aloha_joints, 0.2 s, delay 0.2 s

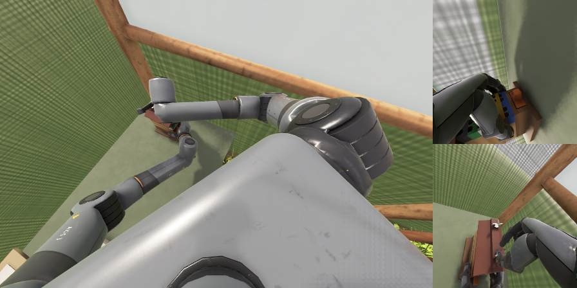R joints 33 36 -53 109 14 -81 67, 571 -75 202, 0 0 -100, 100 -4 0, 9, tips 17 28 124, 25 64 125, 6 44 75, -13 41 67. L joints 41 9 -93 60 -35 -58 44, 562 -81 51, 76 45 -47, -50 86 1, 63, tips 7 -5 122, 27 -83 125, 6 -86 125, -16 -85 121. Torso joints 795. Base. Camera 100 -34 727, 35 -24 -91, -57 -83 0
[0.710, 0.149, -1.618, 1.052, -0.614, -1.013, 0.777, 0.65, 0.007, -0.005, 0.122, 0.027, -0.083, 0.125, 0.006, -0.086, 0.125, -0.016, -0.085, 0.121, 0.583, 0.632, -0.933, 1.901, 0.249, -1.412, 1.176, 0.10, 0.017, 0.028, 0.124, 0.025, 0.064, 0.125, 0.006, 0.044, 0.075, -0.013, 0.041, 0.067, 0.795, 0.000, 0.000, 0.000]

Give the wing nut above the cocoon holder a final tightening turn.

[0.699, 0.153, -1.613, 1.100, -0.611, -1.049, 0.746, 0.89, 0.016, 0.005, 0.124, 0.028, -0.097, 0.125, 0.006, -0.097, 0.125, -0.017, -0.097, 0.121, 0.578, 0.654, -0.907, 1.963, 0.245, -1.442, 1.176, 0.10, 0.016, 0.029, 0.124, 0.025, 0.064, 0.125, 0.006, 0.044, 0.075, -0.013, 0.041, 0.066, 0.795, 0.000, 0.000, 0.000]
